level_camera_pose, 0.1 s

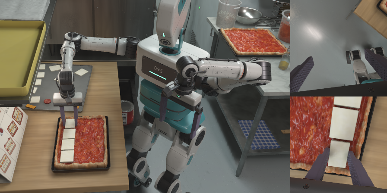R -294 1069 1216, 0 100 0, -99 0 -12, 45. L 176 810 933, 0 100 0, -78 0 63, 128. Base. Camera 1114, 4 59 81, 100 -7 0
R427767554500600500401500488045 L544703483500600500422500563128 B500500500

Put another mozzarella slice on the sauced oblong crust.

R427767554500600500401500488059
